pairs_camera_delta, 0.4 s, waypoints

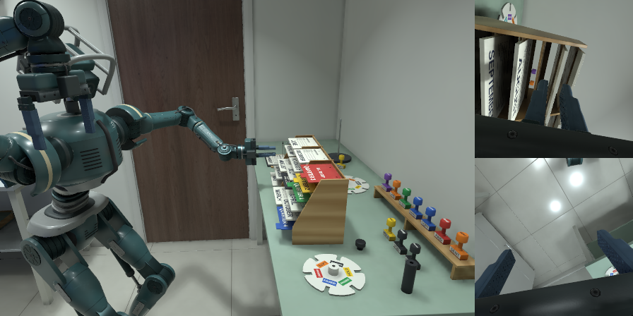R -339 -46 610, 4 94 33, 33 -33 88, 110. L 154 -30 1332, 100 -3 -5, -4 -94 -33, 17. Base. Camera 594, -4 -94 -33

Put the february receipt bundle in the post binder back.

R: position x=+0 y=+0 z=+0 | L: position x=+3 y=-1 z=-32 rotation rx=+0.0 ry=+0.5 rz=-0.7 | base forward=+0 left=+0 turn_left=+0.0
